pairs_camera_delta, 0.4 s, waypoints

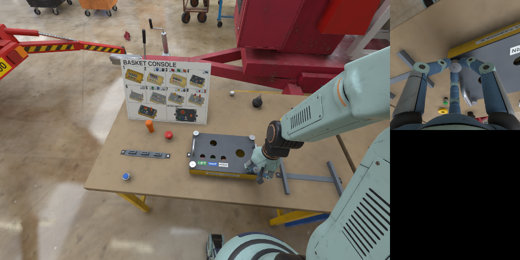R 242 157 652, 0 57 82, -53 -69 49, 19, tips 0 -17 146, 15 9 147, -17 8 146. Base. Camera 701, 0 -57 -82

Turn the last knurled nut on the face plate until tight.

position x=+0 y=-1 z=-1 rotation rx=+0.0 ry=+5.3 rz=+7.6 grip=-15 thumb thumb_x=+0 thumb_y=+14 thumb_z=-7 index index_x=-18 index_y=-12 index_z=-12 middle middle_x=+19 middle_y=-8 middle_z=-10 | base forward=+0 left=+0 turn_left=+0.0
